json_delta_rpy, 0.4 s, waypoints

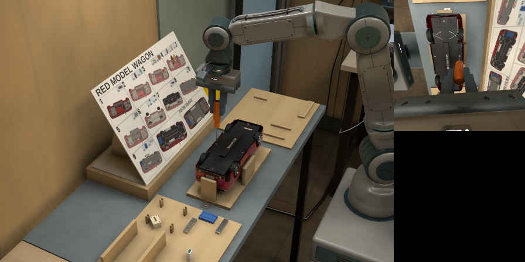R 495 134 220, 1 0 -100, 100 7 1, 17. Camera -48 1219 983, 40 -72 -57, -88 -48 -2

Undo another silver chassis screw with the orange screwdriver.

{"arm": {"position": {"x": -0.8, "y": 2.0, "z": -0.1}, "rotation": {"roll": 0.5, "pitch": 0.6, "yaw": -56.4}, "grip": 0.00}}
